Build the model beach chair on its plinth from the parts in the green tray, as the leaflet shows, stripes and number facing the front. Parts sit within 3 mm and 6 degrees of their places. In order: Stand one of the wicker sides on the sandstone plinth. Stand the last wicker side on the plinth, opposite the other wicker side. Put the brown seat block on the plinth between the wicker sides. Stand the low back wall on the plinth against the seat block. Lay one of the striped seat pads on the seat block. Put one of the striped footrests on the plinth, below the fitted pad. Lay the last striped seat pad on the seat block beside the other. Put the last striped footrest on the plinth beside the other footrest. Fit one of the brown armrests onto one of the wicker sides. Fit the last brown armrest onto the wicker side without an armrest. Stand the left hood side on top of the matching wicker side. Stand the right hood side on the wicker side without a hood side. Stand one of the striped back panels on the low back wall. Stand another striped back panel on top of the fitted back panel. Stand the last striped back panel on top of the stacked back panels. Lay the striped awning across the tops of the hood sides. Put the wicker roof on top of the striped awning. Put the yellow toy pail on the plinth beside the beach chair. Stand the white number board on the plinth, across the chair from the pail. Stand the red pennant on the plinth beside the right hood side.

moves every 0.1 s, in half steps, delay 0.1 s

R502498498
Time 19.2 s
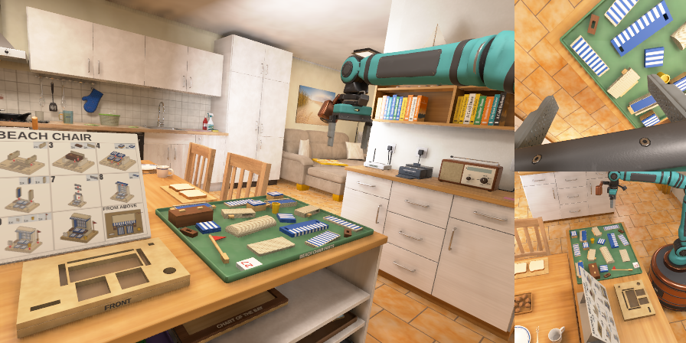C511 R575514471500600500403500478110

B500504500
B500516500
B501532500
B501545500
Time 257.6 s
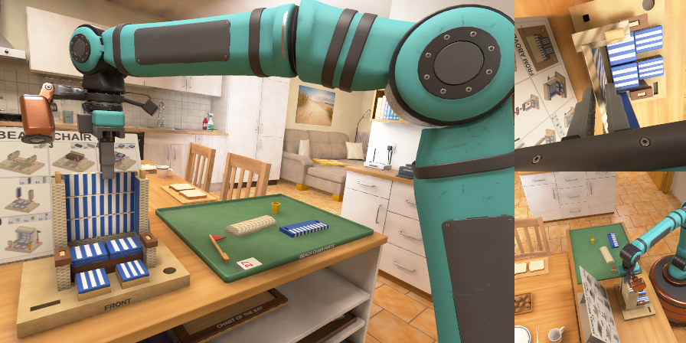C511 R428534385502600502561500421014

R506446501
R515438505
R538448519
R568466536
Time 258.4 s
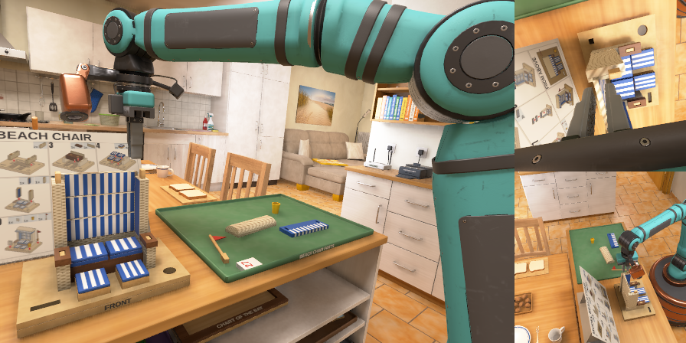C511 R444524395502600501561500421029

R654534585500502500529
R655538587500500500500
R653544587
R652548585500500500500
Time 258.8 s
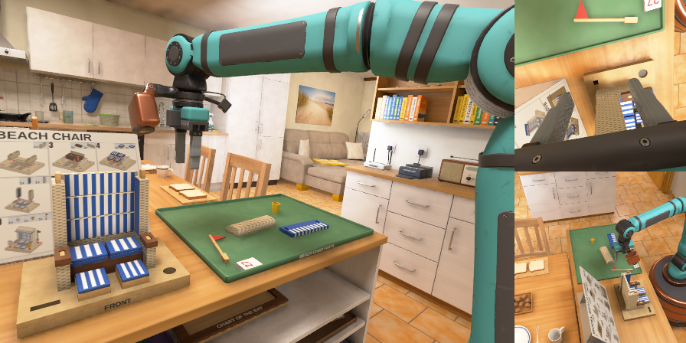C511 R469530409501600501561500420068

R652552583
R650558584
R648562584
R646568582500502500500
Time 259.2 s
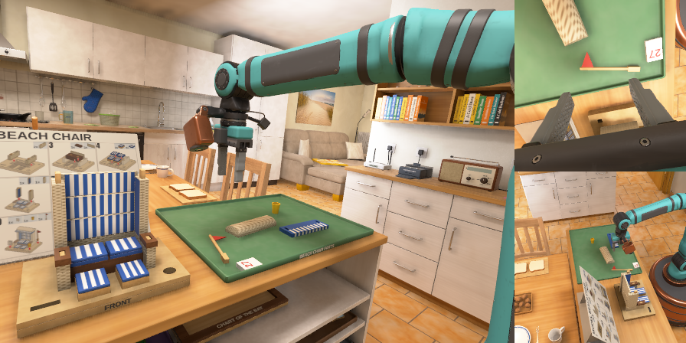C511 R493539423500600500561500420068

R643576581
R639584578
R629592571
R614596564
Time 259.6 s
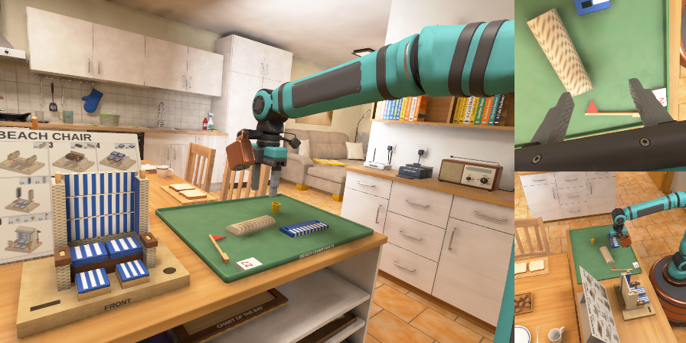C511 R515552436500600499560500420068

R589596548
R564590535
R538572519
R522552510
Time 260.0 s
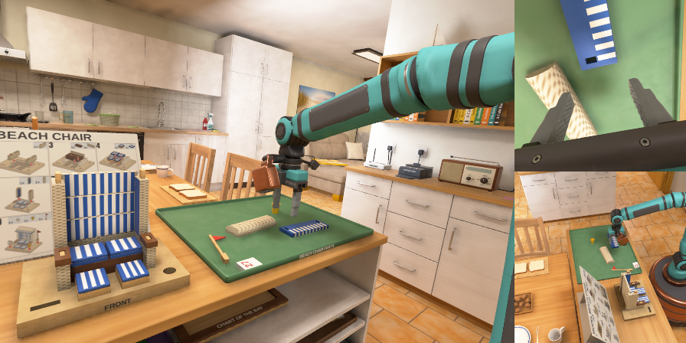C511 R529567444500600500560500420068

R509530504
R504514501
hold
R502500498500500502500
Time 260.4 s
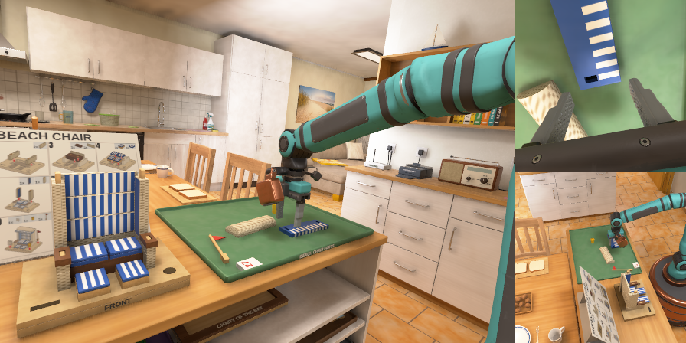C511 R531572445500600500560500420068

hold
hold
hold
R502506500
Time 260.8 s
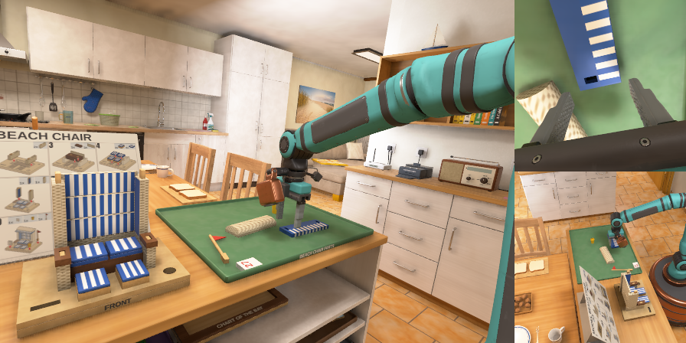C511 R531572445500600500560500420068

R502518500
R502532500
R500540498
R500534498
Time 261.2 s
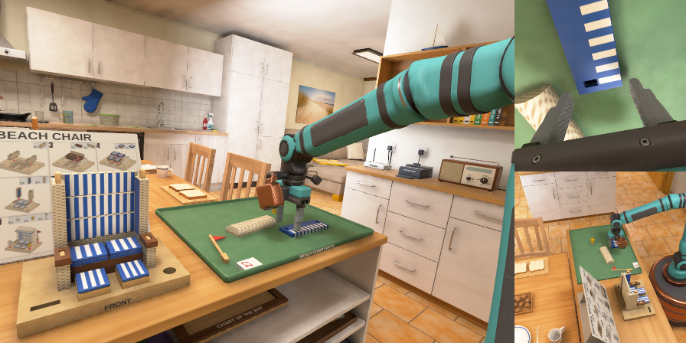C511 R531577445500600500560500420068

R500526498
R502514498
R502508500500500500460
R502502500500500500460
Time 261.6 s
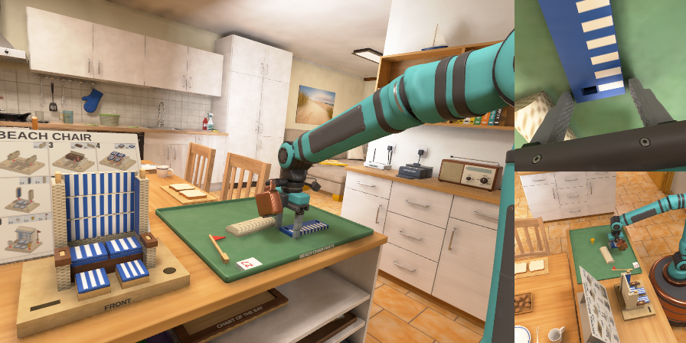C511 R531581445500600500560500420068

R502498500500500500460
R502498498500500500490
R502496498500500500490
R502482498500500500490
R500464498
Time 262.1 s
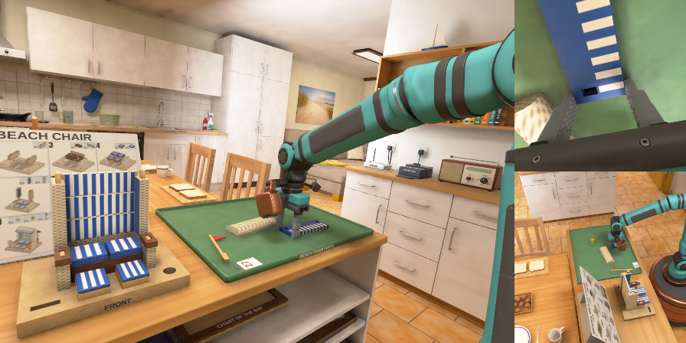C511 R531580445500600500560500420057

R491434494
R479408484
R455388466
R431380448
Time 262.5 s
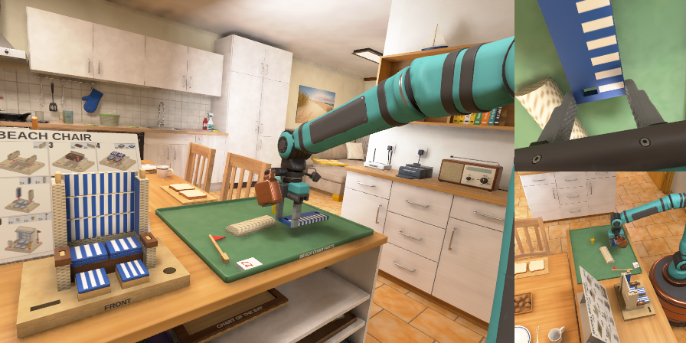C511 R528568443500600500560500420057

R408384432
R394392422
R384402414
R377412411
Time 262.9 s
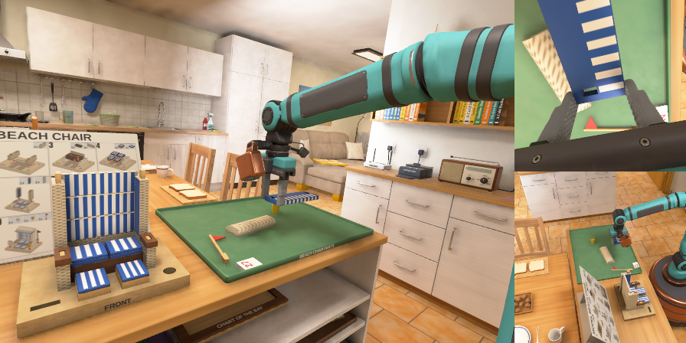C511 R512550432500600500560500420057

R373420408
R370426406
R368432405500498500500
R366438403
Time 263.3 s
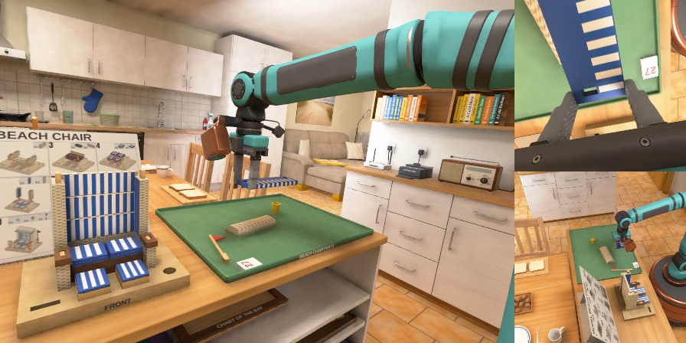C511 R491538417500600500560500420057

R366442403
R365446401
R363450402
R363454400
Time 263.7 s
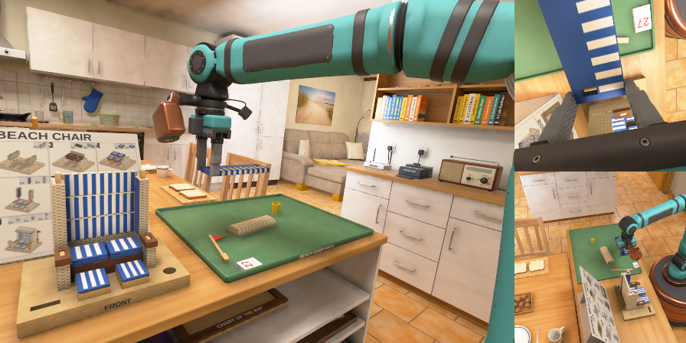C511 R469529402501600501560500420057

R361456400
R361460400
R361464400
R361468400
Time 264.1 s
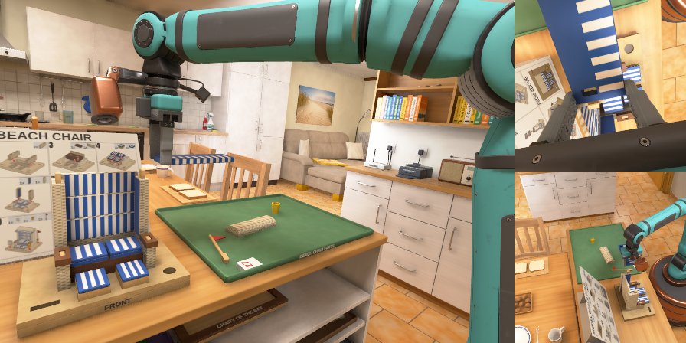C511 R447523386501600501560500420057

R363474402
R370480404
R384490414
R403500427
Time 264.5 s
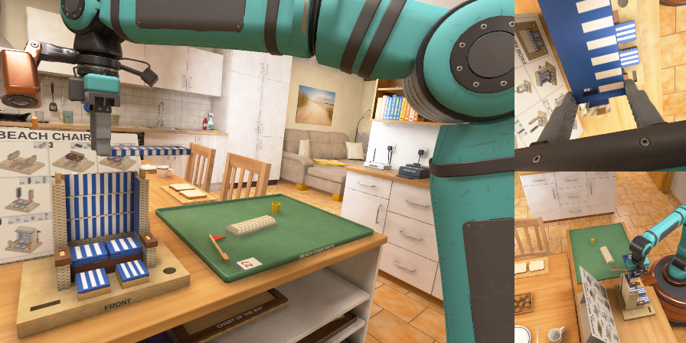C511 R426519371501600501560500420057

R429518448
R455532466
R476534482
R492530491
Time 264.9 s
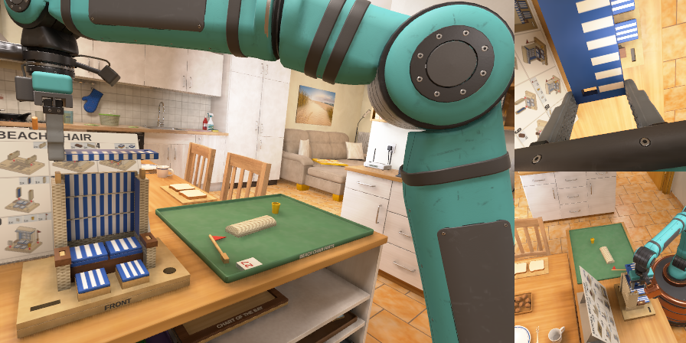C511 R416524364500600500560500420057

R499520496
R502510498
R502504498500498500500
hold
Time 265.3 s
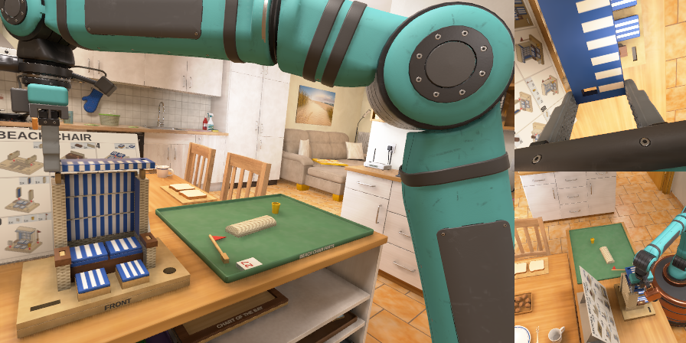C511 R416526364500600500561500420057

hold
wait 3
R502502500
R502506500
R502510500
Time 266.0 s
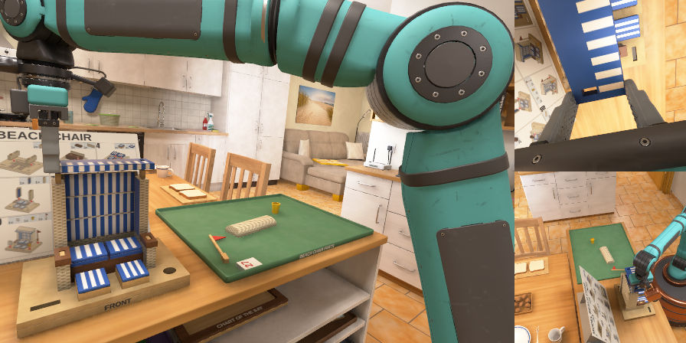C511 R415527364500600500561500421057

R504510499
R504510499
R504512499
R502512498
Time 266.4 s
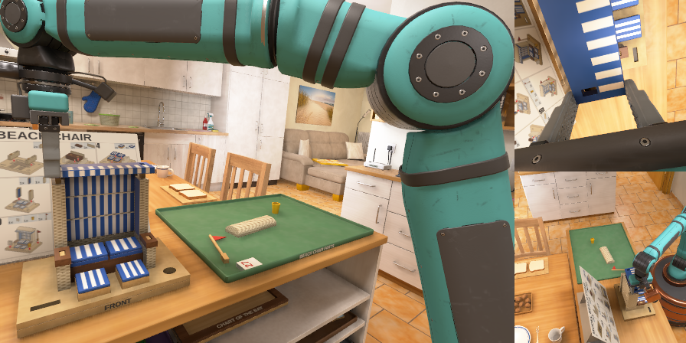C511 R416529364500600500561500421057

R502512498
R502512498
R504512499
R504508499
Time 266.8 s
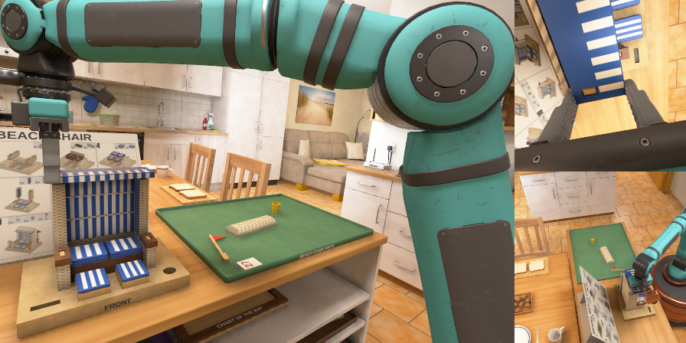C511 R415532364500600500561500421057

hold
R502500498
hold
hold
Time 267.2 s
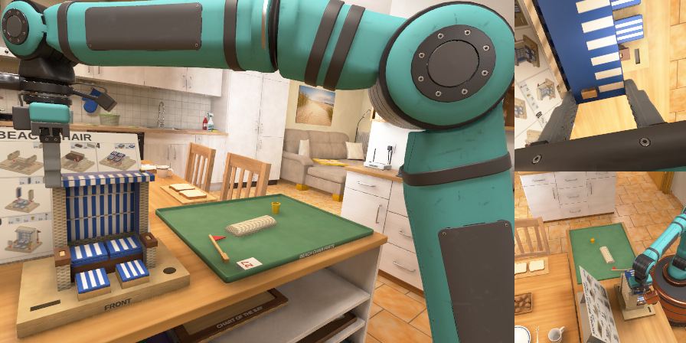C511 R416533364500600500561500421057

hold
R502498500500500500510
R502498500500500500507
hold
hold
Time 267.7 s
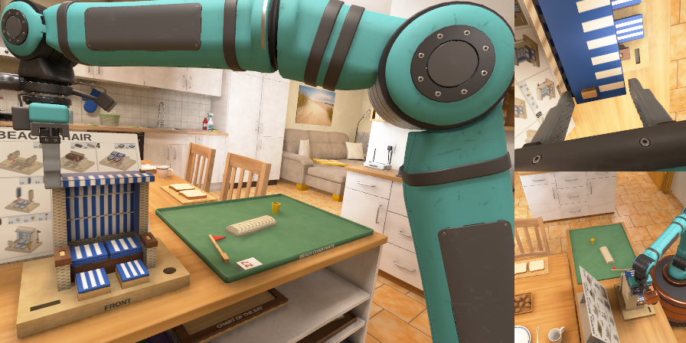C511 R415533364500600500561500421064

R504492497
R504478497
R504460499
R506444501
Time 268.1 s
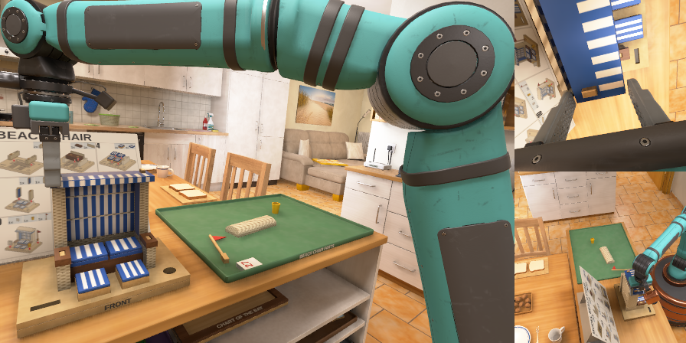C511 R416531364500600500561500421064

R514438510
R536448530500498500500
R561464556
R591484585500496500500
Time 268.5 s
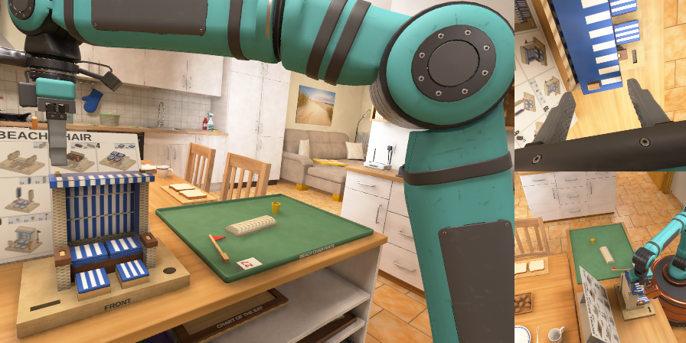C511 R420523368500600500562500421064

R611500605500494500504
R624510617500494500500
R629520622500494500500
R631528624502494500500
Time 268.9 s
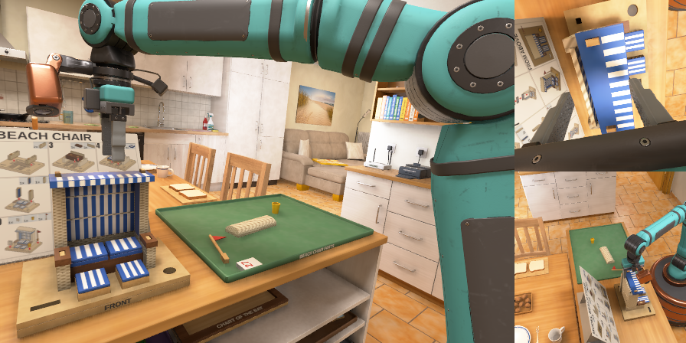C511 R438524386500600499564500423068

R631532624502494500500
R631536624502494500500
R631540624502494500500
R631546622502494500500
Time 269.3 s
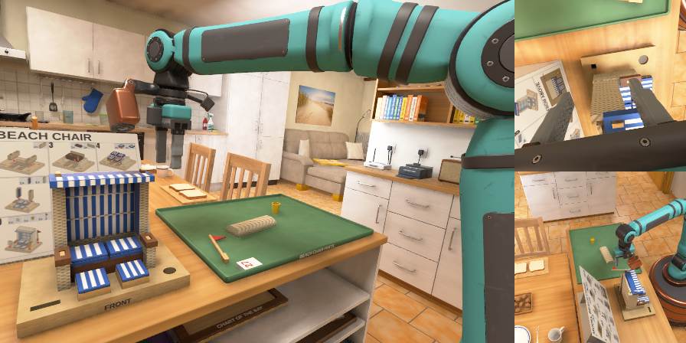C511 R458530406499600499567500426068

R631550620502494500500
R629554620502494500500
R627560621502494498500
R626566619502494498500
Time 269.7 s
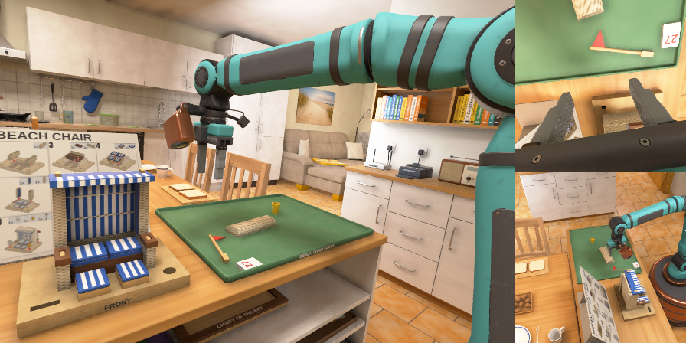C511 R479539426499600500569500428068

R622574615502494498500
R614582607
R601586595502496500500
R581586574
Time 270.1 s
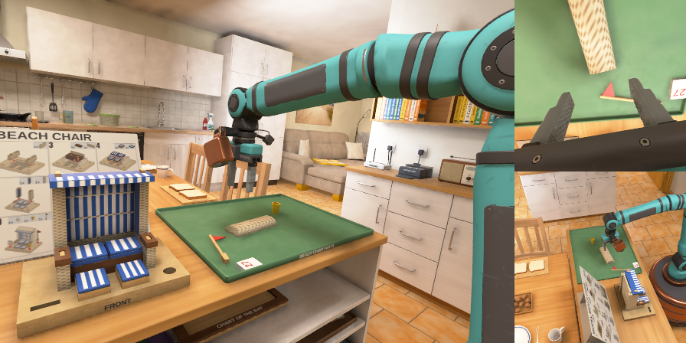C511 R497551443500600500571500430068

R561582554
R537566534502498500500
R519550517
R509528506
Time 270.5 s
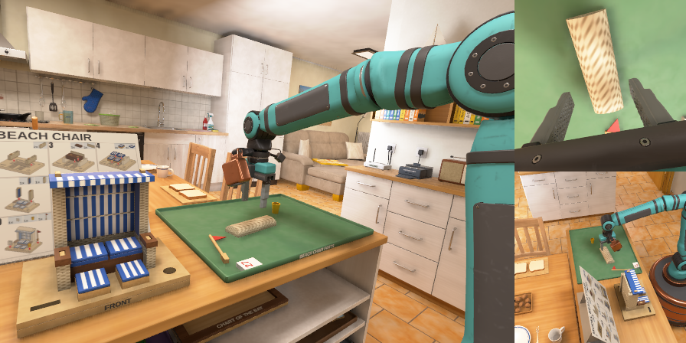C511 R504563451500600500572500431068

hold
hold
R502498500500500500500
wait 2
R500508498
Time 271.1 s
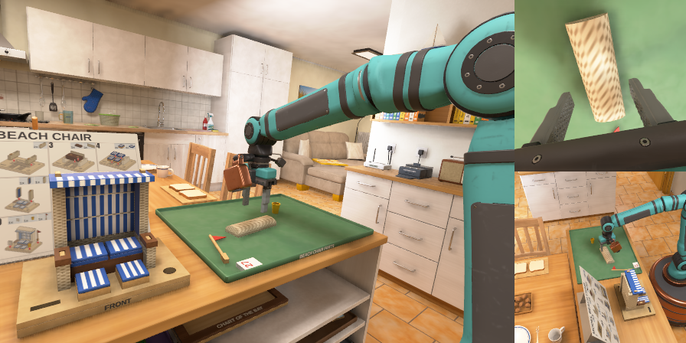C511 R505565451500600500572500431068

R500524498
R500550498500502500500
R500572498
R502574498
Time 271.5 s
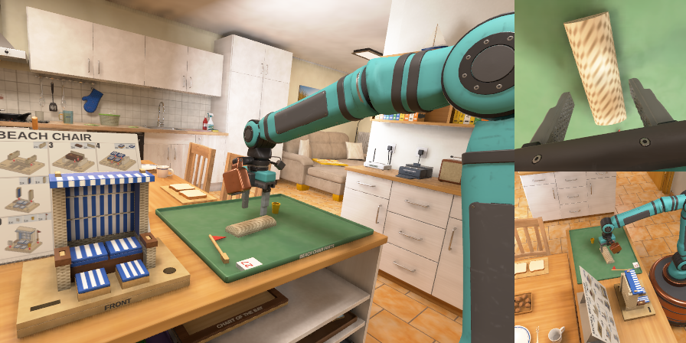C511 R504570451500600500572500431068

R502562498
R502538498
R502518500500500500460
R502506500500500500460
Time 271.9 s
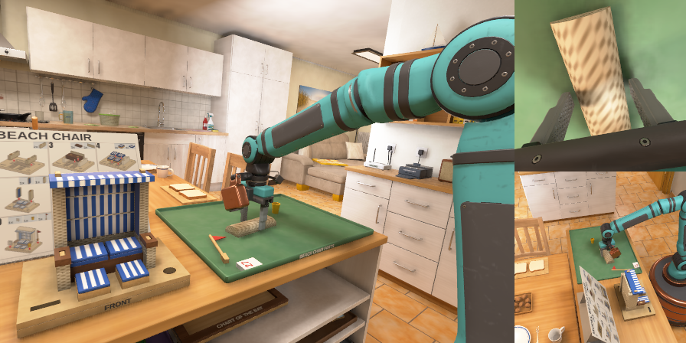C511 R504580451500600500572500430065

R502500500500500500460
R502500498500500500490
R502500498500500502490
R502490498500500502490
R502476498
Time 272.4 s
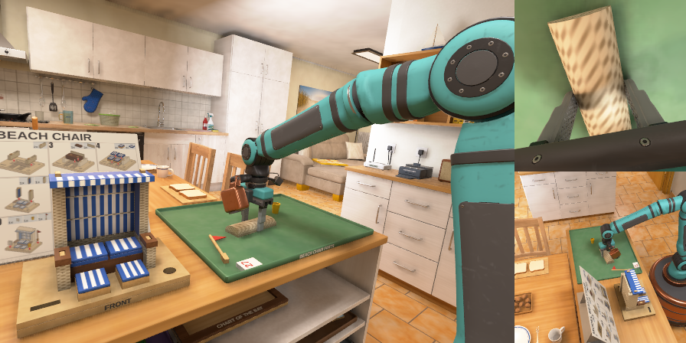C511 R504580451500600500572500430058

R499448494500504500500
R494418489500512500500
R477392476500530500500
R458376459500554500500
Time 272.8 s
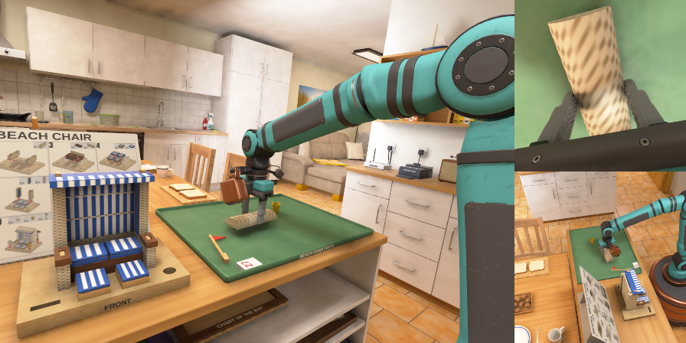C511 R503570449500600500567500426058

R438372442500576500500
R425376429500594500500
R416388420500604500500
R413402417500610500500
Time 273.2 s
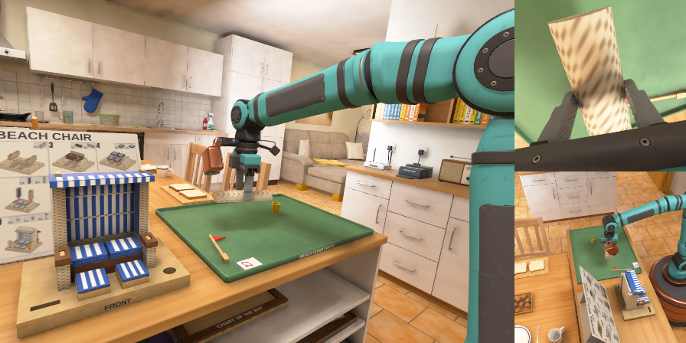C511 R492551439500600500526500403058

R411414415500612502500
R411422415500612502500
R411430415500612502500
R413436415500612502500
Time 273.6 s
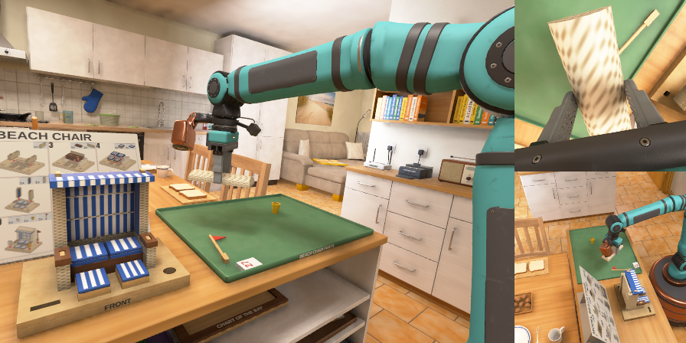C511 R477538426500600500464500407058

R411440415500612502500
R411444415500612502500
R411448415498612500500
R413452415498612500500
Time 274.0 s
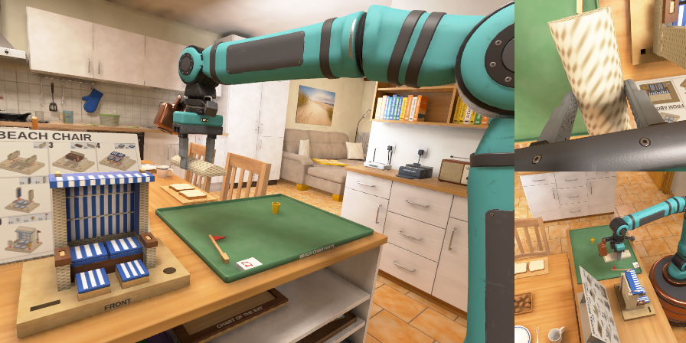C511 R462529413500600501416500446058

R413456415498612500500
R412460413500612500500
R411464415500612500500
R411468415500612500500
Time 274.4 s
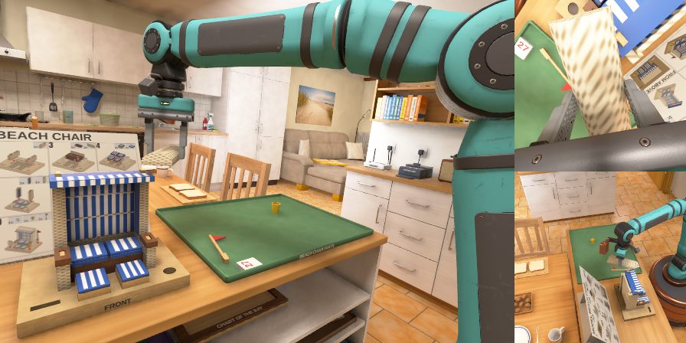C511 R448523399500600500400500505058

R413472419500608502500
R420480421500602502500
R430488432498590500500
R442496442498576500500
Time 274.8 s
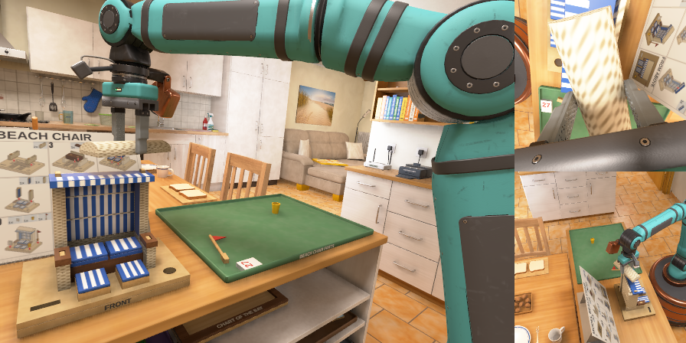C511 R434519386500600501420500560058

R457510457498556500500
R472524471500538500500
R486532482
R494532491
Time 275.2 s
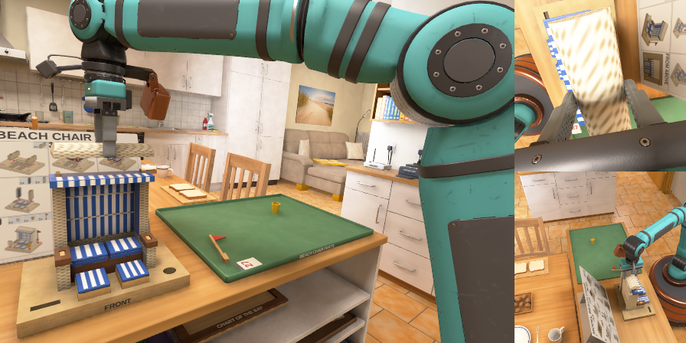C511 R428523381500600500438500578058

R499524496
hold
R504504499
hold
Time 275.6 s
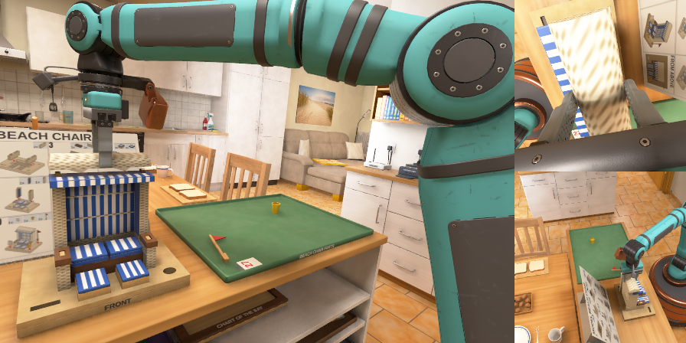C511 R428526380500600500439500579058

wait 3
R502498498
R502502500
R502506500
R502510500500502502500
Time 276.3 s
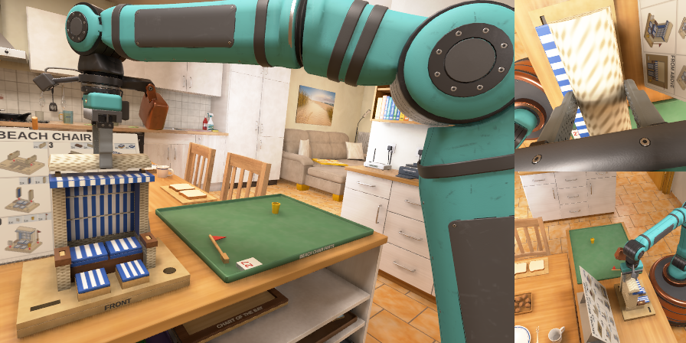C511 R428527381500600500439500579058

R504510499
R504512497
R504510499500500500500
R502506498
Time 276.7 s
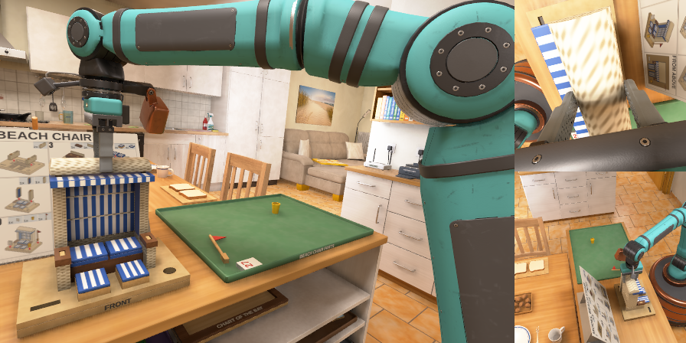C511 R428529381500600500439500579058

hold
hold
R502500500500500500510
R502500500500500500507
hold
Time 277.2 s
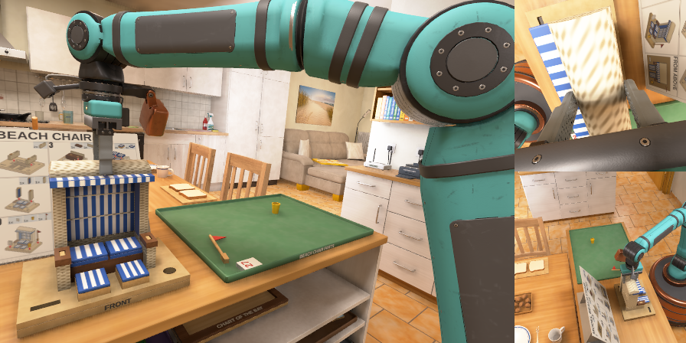C511 R428530381500600500439500579067

hold
R504490497
R504474499
R504458499
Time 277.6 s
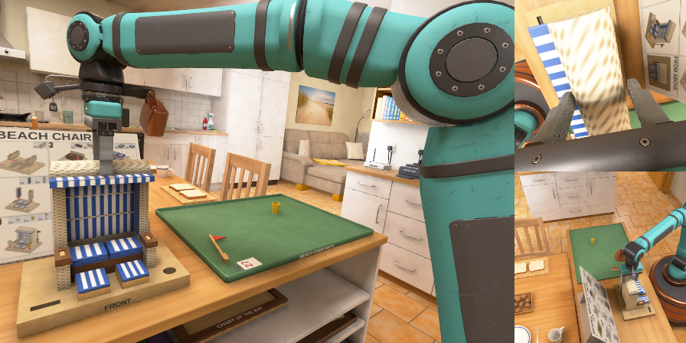C511 R428529381500600500439500579065

R507446503500496500500
R514444512500488500500
R533454533500470500500
R556470559500450500500
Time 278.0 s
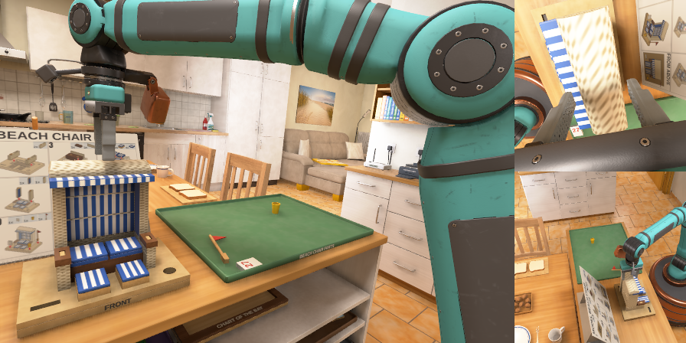C511 R430521383500600500435500576065

R581486586500426500500
R600498609500410500500
R610508622502398500500
R616516627502392500477
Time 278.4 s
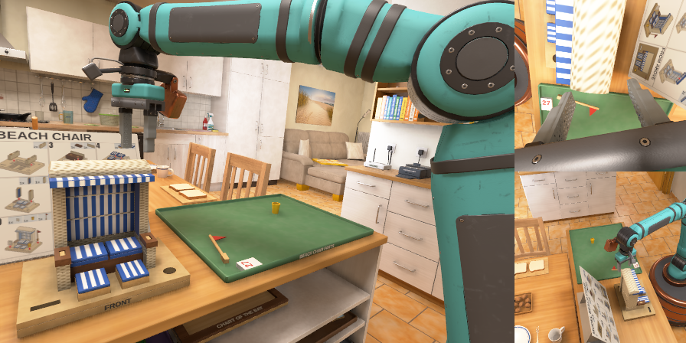C511 R443520399500600500408500539065

R618520628502390502500
R620524630502390500500
R620528630502390500500
R620532630502390500500
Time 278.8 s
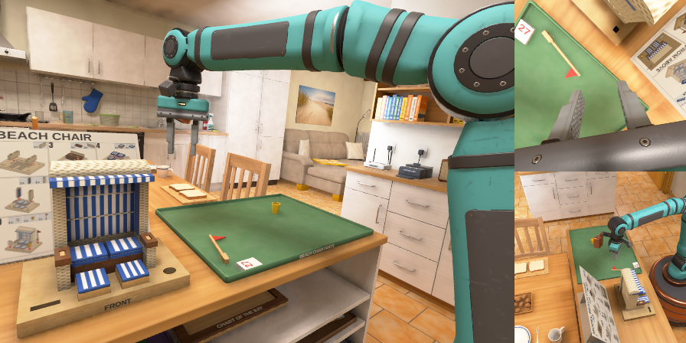C511 R462524420500600500402500479042

R620534630502390500500
R618538630502390500500
R618540628502390500500
R618544628502392500500
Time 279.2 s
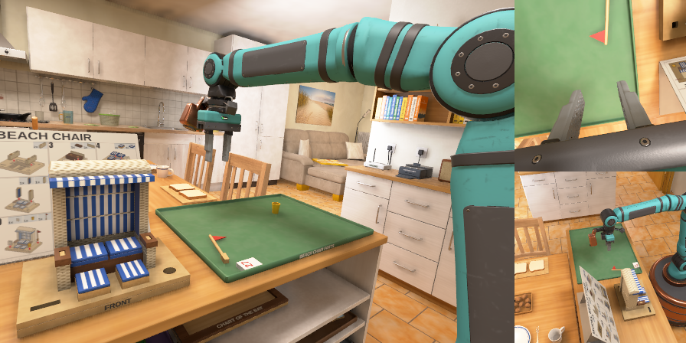C511 R480531441500600500433500426042

R617546626502392500500
R616550627502394500500
R615556625500394500500
R613562625500394498500
